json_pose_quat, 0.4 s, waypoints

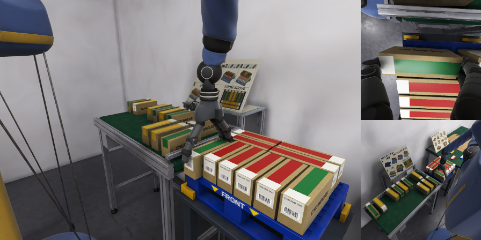R 261 -707 69, 0 0 -100, 89 -46 0, 152, tips 0 -101 170, 15 100 171, -15 100 172. Base. Camera -343 -879 372, 87 39 -30, 41 -91 -2
{"arm": {"position": [0.261, -0.707, 0.069], "rotation": [0.001, -0.854, -0.521, 0.000], "gripper": 0.152, "thumb": [0.000, -0.101, 0.170], "index": [0.015, 0.100, 0.171], "middle": [-0.015, 0.100, 0.172]}, "base": [0.000, 0.000, 0.000]}

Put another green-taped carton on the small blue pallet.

{"arm": {"position": [0.262, -0.707, 0.078], "rotation": [-0.033, -0.853, -0.520, -0.020], "thumb": [0.000, -0.107, 0.167], "index": [0.015, 0.106, 0.168], "middle": [-0.015, 0.106, 0.168]}}
